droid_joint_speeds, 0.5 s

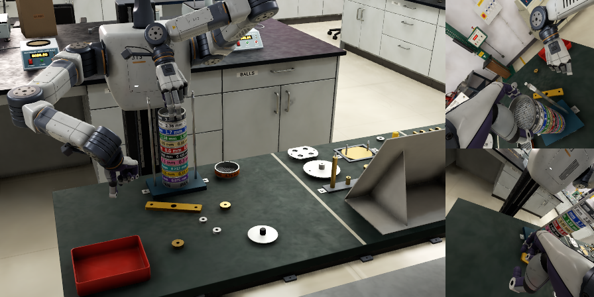R joints 83 33 -88 68 120 -104 -115, 533 -189 90, -2 1 -100, -89 45 2, 20, tips 17 22 106, 17 70 107, 6 44 73, -10 40 65, -22 39 59. L joints 127 16 -100 124 85 -86 106, 409 -3 255, 0 9 -100, -100 -2 0, 73, tips 15 -4 125, 24 -92 126, 6 -93 125, -11 -43 56, -22 -42 51. Torso joints 600. Base. Camera 1772 -300 800, -85 29 -43, 32 95 -1

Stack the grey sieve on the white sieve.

[0.00, 0.00, 0.00, 0.00, 0.00, 0.00, 0.00, 0.77, 0.001, -0.003, 0.002, 0.001, 0.008, 0.002, 0.000, 0.000, 0.002, 0.000, 0.000, 0.000, -0.001, -0.002, 0.001, 0.00, 0.00, 0.00, 0.00, 0.00, 0.00, 0.00, 0.16, -0.001, 0.053, 0.001, 0.002, -0.028, -0.002, 0.000, -0.035, 0.002, 0.000, 0.000, 0.000, 0.000, 0.000, 0.000, 0.000, 0.000, 0.000, 0.000]
